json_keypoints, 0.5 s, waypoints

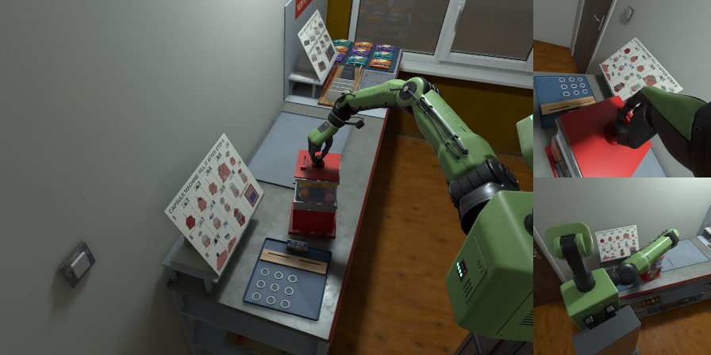R 384 -640 338, 0 0 -100, 90 44 0, 10, tips 7 31 124, 22 67 126, 7 44 70, -10 41 62. Base. Camera 447 433 1210, 9 -73 -67, -99 -10 -2
{"arm": {"points": [383.7, -639.7, 458.2, 370.1, -646.3, 338.3, 397.2, -633.1, 338.2], "thumb": [6.9, 30.6, 124.3], "index": [22.2, 67.2, 126.1], "middle": [6.7, 44.1, 70.2], "ring": [-9.9, 41.0, 62.1]}, "base": [0.0, 0.0, 0.000]}

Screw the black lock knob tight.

{"arm": {"points": [383.2, -639.8, 459.3, 366.4, -648.1, 339.3, 399.8, -631.9, 339.3], "thumb": [15.1, 24.7, 123.9], "index": [13.9, 72.1, 125.6], "middle": [6.7, 44.1, 69.9], "ring": [-9.9, 41.0, 61.8]}}
